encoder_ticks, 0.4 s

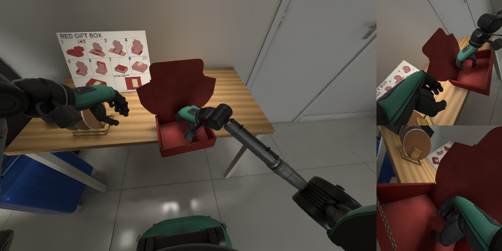R joints 30 31 -37 115 28 -61 11, 516 -47 799, 19 10 -98, 79 58 21, 41, tips 15 19 124, 21 75 125, 4 75 125, -12 76 121, -28 78 109. L joints 27 36 -5 138 50 -91 8, 446 156 954, 15 -8 -99, -83 53 -17, 21, tips 15 -29 125, 21 -65 126, 4 -65 126, -13 -65 122, -27 -67 110. Torso joints 203. Base. Camera 158 -10 1245, 63 -9 -77, -12 -99 2
2394,2399,1626,3354,2369,1355,2169,41,15,19,124,21,75,125,4,75,125,-12,76,121,-28,78,109,2354,2454,1987,3617,2613,1007,2143,21,15,-29,125,21,-65,126,4,-65,126,-13,-65,122,-27,-67,110,203,0,0,2048

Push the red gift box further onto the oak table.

2328,2313,1627,3374,2107,1315,2356,41,15,18,124,21,75,125,4,76,125,-12,76,121,-28,78,109,2353,2453,1987,3616,2612,1009,2142,21,15,-29,125,21,-65,126,4,-65,126,-13,-65,122,-27,-67,109,203,0,0,2048
